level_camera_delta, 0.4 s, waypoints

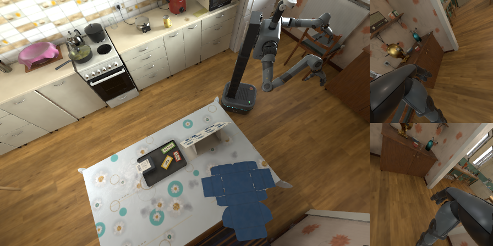R 1016 1117 916, 0 100 0, 96 0 -29, 96, tips 17 -13 122, 29 106 123, 6 107 125, -18 107 121. L 1270 1126 1409, 0 100 0, -96 0 29, 96, tips 17 13 122, 29 -106 123, 6 -107 125, -18 -107 121. Base. Camera 1403, -6 89 44, 100 7 0

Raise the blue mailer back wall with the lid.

R500500500 L500500500500500500500 B520500494
